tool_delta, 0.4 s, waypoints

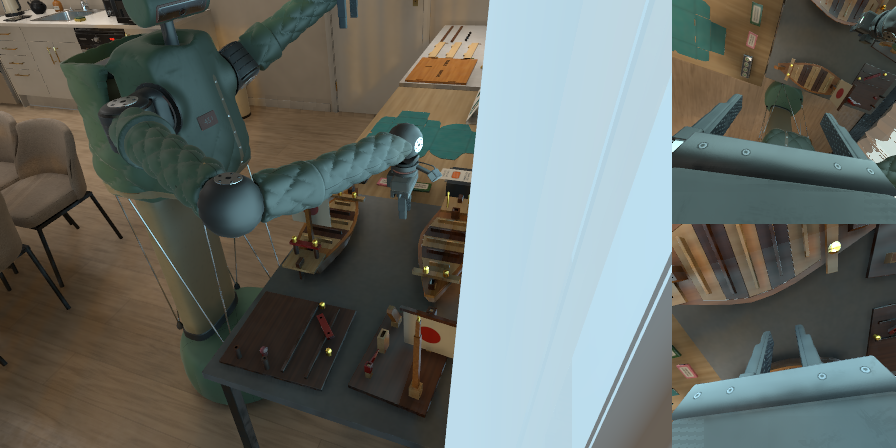R 132 721 1042, 1 100 0, -37 1 -93, 32. L 13 283 1346, 0 100 0, -26 0 -96, 110. Camera 907, -5 58 81, 100 8 0

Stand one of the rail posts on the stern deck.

R439636506500499500500 L500500501500500500500
